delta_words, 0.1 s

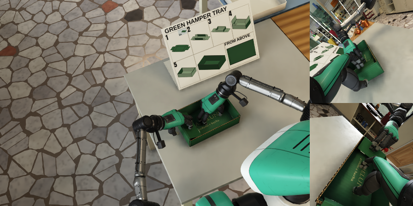R 87 1309 782, 0 100 1, -90 0 -44, 66, tips 15 5 125, 24 84 125, 6 89 125, -9 41 64, -22 40 58. L -41 1269 710, 24 96 13, -87 27 -42, 43, tips 15 -19 124, 23 -76 125, 6 -78 125, -10 -40 66, -22 -39 59. Base. Camera 1327, -10 83 55, 99 12 0

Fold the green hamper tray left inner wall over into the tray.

R down 8 tipright 1 open 5t500499500i500506500m500501500r500500500l500500500 L right 4 down 8 away 7 tipnear 1 tipleft 2 close 10t500493500i500503500m500503500r500499498l501500499 B500500500
